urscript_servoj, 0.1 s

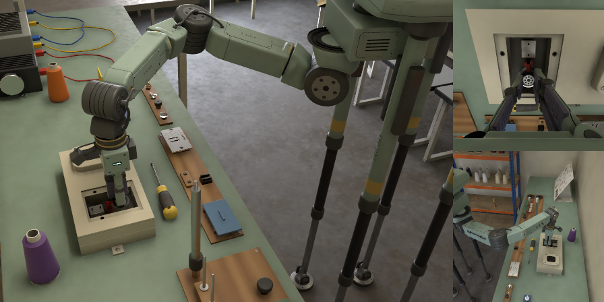R joints 24 105 -93 88 -75 88 50, 752 193 874, -1 0 -100, 23 -97 0, 19. Torso joints 615. Base. Camera 668 1017 1626, -15 -78 -61, -99 16 4
servoj([0.4228, 1.8287, -1.6186, 1.5290, -1.3058, 1.5412, 0.8645])
rq_move(214)
set_torso([0.615])
set_base([0.000, 0.000, 0.0000])

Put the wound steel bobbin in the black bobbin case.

servoj([0.4229, 1.8275, -1.6199, 1.5304, -1.3079, 1.5391, 0.8655])
rq_move(226)
set_base([0.000, 0.000, -0.0001])
